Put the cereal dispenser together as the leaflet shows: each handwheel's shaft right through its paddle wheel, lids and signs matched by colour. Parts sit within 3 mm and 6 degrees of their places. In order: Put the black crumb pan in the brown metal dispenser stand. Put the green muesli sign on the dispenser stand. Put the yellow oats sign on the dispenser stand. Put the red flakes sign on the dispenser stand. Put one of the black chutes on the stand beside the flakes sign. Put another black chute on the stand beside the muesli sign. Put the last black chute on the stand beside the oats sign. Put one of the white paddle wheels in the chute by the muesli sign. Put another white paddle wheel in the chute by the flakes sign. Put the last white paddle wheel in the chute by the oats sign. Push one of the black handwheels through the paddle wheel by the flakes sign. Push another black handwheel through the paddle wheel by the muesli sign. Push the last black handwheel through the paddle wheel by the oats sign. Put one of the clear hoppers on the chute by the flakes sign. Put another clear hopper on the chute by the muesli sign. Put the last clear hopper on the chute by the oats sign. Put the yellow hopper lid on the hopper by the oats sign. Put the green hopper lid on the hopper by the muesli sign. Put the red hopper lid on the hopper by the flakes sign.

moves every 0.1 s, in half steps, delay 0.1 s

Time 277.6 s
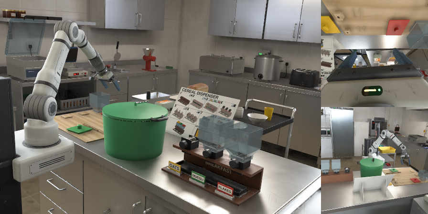C514 R426602766542582540427505568110e384514661

R450516554508502497500
R458514548506502497500
R458514548506500497500
R445516563508500495500
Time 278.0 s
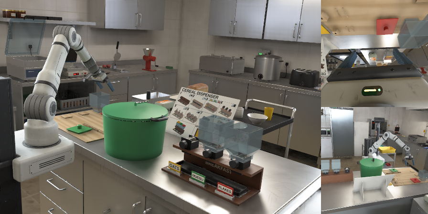C514 R417605777544579542428503569110e380520669

R432520576508502495500
R423524585510502495500
R423526587510502495500
R425524587510502495500
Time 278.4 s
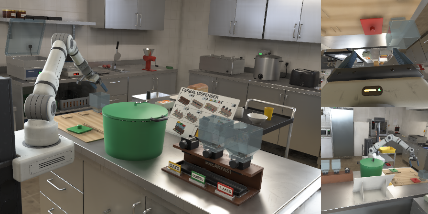C514 R405609791547575546429502570110e375528677

R429522584510502495500
R438522574510502495500
R451520558
R472516543506500497500
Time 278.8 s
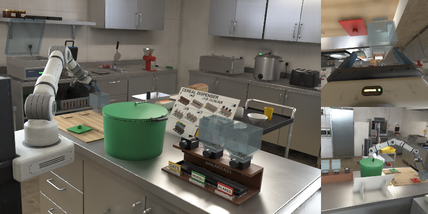C514 R390614808551571549430500572110e366548690

R488514529
R499510516
R503506508
hold
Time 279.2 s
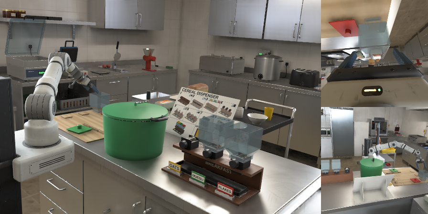C514 R389616812551570550430500572110e365554693

hold
hold
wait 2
R509512509
R520526520
